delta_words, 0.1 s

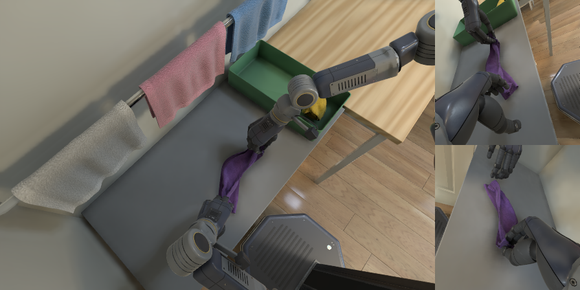R 131 724 300, 11 99 -2, -91 9 -41, 0, tips 16 44 122, 21 59 125, 5 57 124, -13 54 122, -28 56 109. L -5 717 64, 2 99 -12, -38 -11 -92, 70, tips 15 -4 124, 21 -89 125, 3 -89 125, -13 -90 122, -28 -91 108. Camera 775, -2 92 40, 100 3 0

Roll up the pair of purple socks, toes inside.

R left 1 near 1 tipright 1t500509496i500491497m500498499r500500500l500500500 L right 0 open 1t500500500i500500500m500500500l500500500
